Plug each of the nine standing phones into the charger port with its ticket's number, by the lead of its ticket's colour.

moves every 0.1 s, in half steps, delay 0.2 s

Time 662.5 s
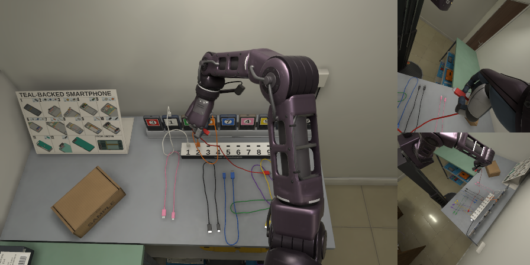C558 R486699372495600502452499412003t515529590i515550591m506538553r492536547l482535543e531620350

hold
hold
R501498496
hold
hold
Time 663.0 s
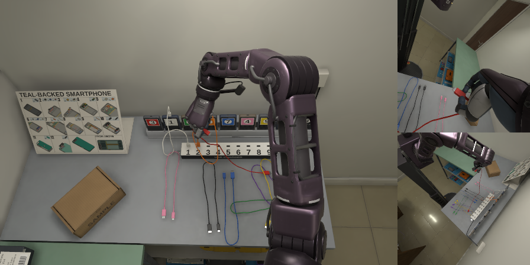C558 R486699373495600502452499412003t515529590i515550591m506538553r492536547l482535543e531620350

hold
hold
hold
R487492491
R473482485e493498498
R448468474e489496497
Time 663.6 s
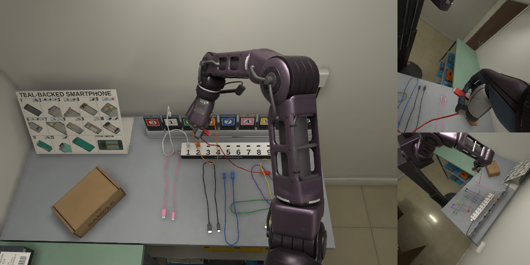C558 R486699372495600502452499412003t515529590i515550591m506538553r492536547l482535543e531620350

R432456469502502499500e491498499
R425444468502510499500e495496497
R431438473500520500500e501494496
R450438482498530501500e512490492
R470442492501536502500t500506498i501495498e522486489
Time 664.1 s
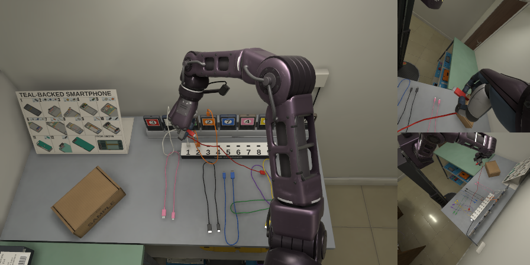C558 R474691367495600503450500413003t515528590i515550591m506538553r492536547l482535543e529619348

R480444498501538502500t500505498i501496498e526484488
R482446497501540502500e523482487
R482450497500538500500e521484485
R482454497500536500500e517486486
R485462498500528500500e512490490
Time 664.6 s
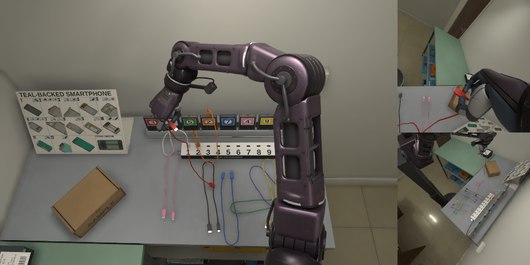C558 R465677366496600504427500431003t515529590i515550591m506538553r492536547l482535543e533615345

R491474497500518500500e509494495
R495486497501508502500e506498498
hold
hold
R501500498500500500500
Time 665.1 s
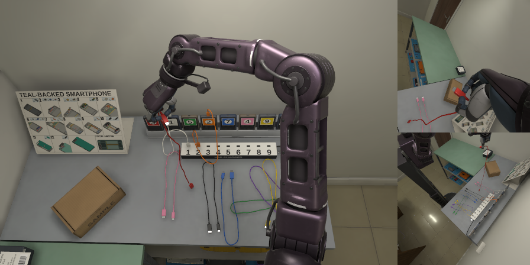C558 R462669366497600505415500447003t515529590i516550591m506538553r492536547l482535543e536612343

hold
hold
hold
hold
hold
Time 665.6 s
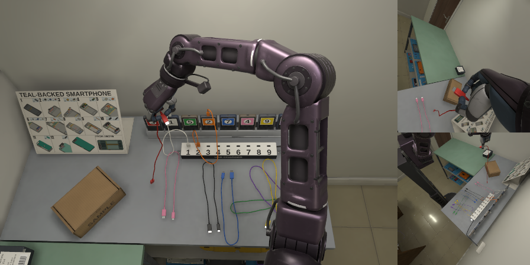C558 R462669366496600505415499448003t515529590i516550591m506538553r492536547l482535543e536612343

hold
hold
hold
hold
hold
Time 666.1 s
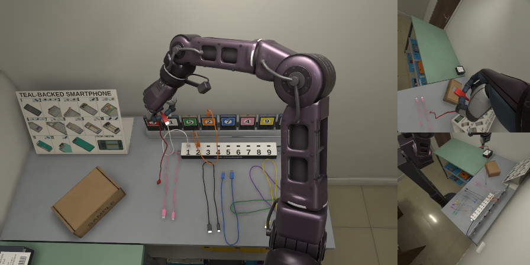C558 R462669366496600505415499448003t515529590i516550591m506538553r492536547l482535543e536612343

hold
hold
hold
hold
hold
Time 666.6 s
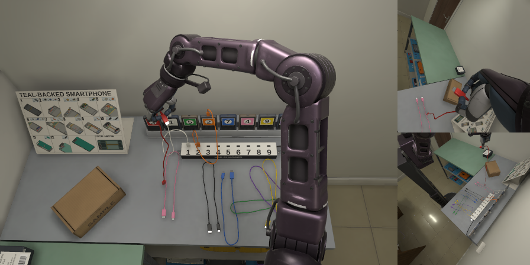C558 R462669366496600505415499448003t515529590i516550591m506538553r492536547l482535543e536612343

Rt501505497i500496498r500500501
hold
hold
hold
hold
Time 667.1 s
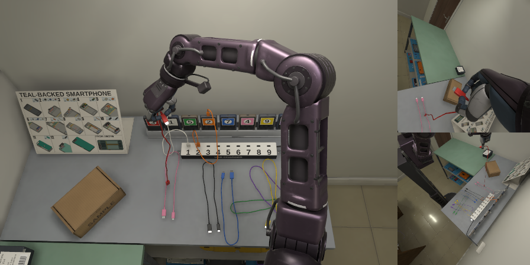C558 R462669366496600505415499448003t515529590i515550591m506538553r492536548l482535543e536612343

hold
hold
hold
hold
hold
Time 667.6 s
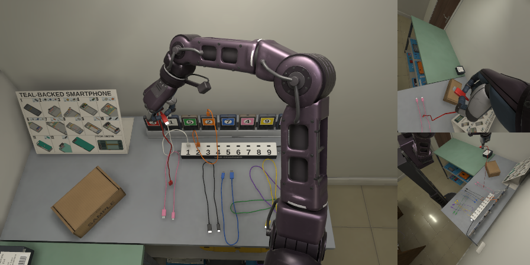C558 R462669366496600505415499448003t515529590i515550591m506538553r492536548l482535543e536612343

hold
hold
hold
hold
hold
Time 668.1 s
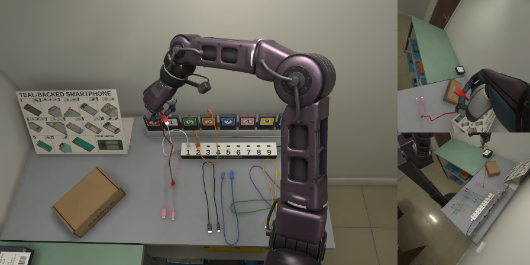C558 R462669366496600505415499448003t515529590i515550591m506538553r492536548l482535543e536612343

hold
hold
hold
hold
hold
